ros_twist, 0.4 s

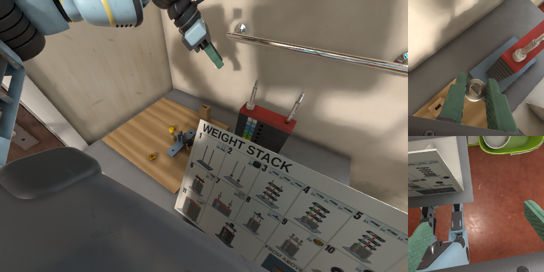R 280 -292 368, 0 0 -100, 0 -100 0, 110. L 621 215 318, 30 -54 -78, -87 -48 0, 23. Base. Head 27 48. Camera 173 36 515, 60 30 -74, 45 -89 0

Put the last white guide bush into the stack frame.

right_twist: {linear: {x: 0.000, y: 0.000, z: 0.000}, angular: {x: 0.00, y: 0.00, z: 0.00}}
right_gripper: {position: 0.110}
left_twist: {linear: {x: -0.059, y: -0.236, z: 0.069}, angular: {x: -0.05, y: -0.02, z: -0.47}}
left_gripper: {position: 0.000}
cmd_vel: {linear: {x: 0.000, y: 0.000}, angular: {z: 0.000}}
head: {pan: 0.00, tilt: 0.00}
